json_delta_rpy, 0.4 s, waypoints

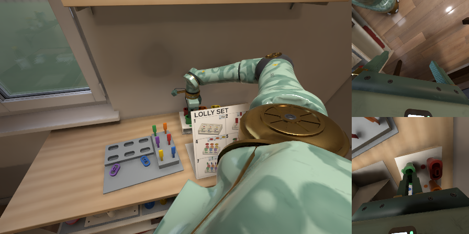R 367 -566 915, 0 0 -100, 67 -74 0, 11. L 323 430 799, 0 0 -100, 0 100 0, 110. Base. Head -54 43. Camera 102 -68 1416, 43 -60 -68, -81 -58 0

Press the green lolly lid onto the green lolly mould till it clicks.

{"right": {"position": {"x": 0.5, "y": -0.1, "z": -2.1}, "rotation": {"roll": -0.4, "pitch": -0.3, "yaw": 0.5}, "grip": 0.00}, "left": {"position": {"x": 0.2, "y": 0.2, "z": -0.2}}, "head": {"pan": 0.9, "tilt": 0.3}}
